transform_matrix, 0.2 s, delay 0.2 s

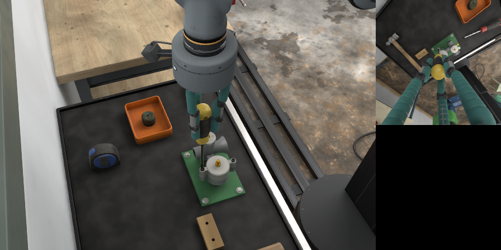R 692 31 1208, 1 -1 -100, 13 -99 1, 31. Base. Camera 850 457 1775, -18 -60 -78, -95 32 -2
matrix: 0.992 0.129 0.005 0.692 0.129 -0.992 -0.009 0.031 0.004 0.009 -1.000 1.208; gripper: 0.031
base: 0.000 0.000 0.000

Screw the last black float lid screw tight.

matrix: 0.477 0.879 0.010 0.690 0.879 -0.477 0.005 0.032 0.009 0.007 -1.000 1.209; gripper: 0.000
